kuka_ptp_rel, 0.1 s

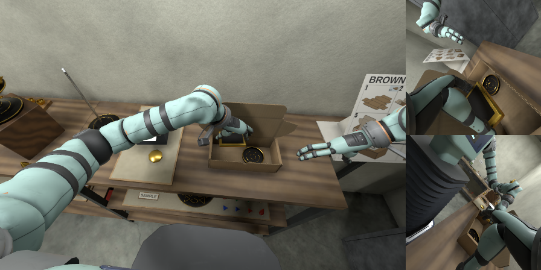R joints 32 85 -39 108 151 -77 -58, 363 -297 141, -2 14 -99, -8 99 14, 81, tips 13 -31 89, 18 110 90, 3 111 91. L joints 55 25 -51 102 77 -80 7, 439 -54 114, 23 2 -97, -10 100 0, 81, tips 13 11 103, 17 -85 106, 3 -84 106. Torso joints 307. Base. Head 6 50. Camera 102 6 577, 59 7 -81, 10 -99 -1

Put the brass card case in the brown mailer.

L: PTP_REL {A1 -1.26, A2 -0.26, A3 -0.50, A4 -0.71, A5 -1.41, A6 1.38, A7 -1.32}
L: GRIP(67.9)
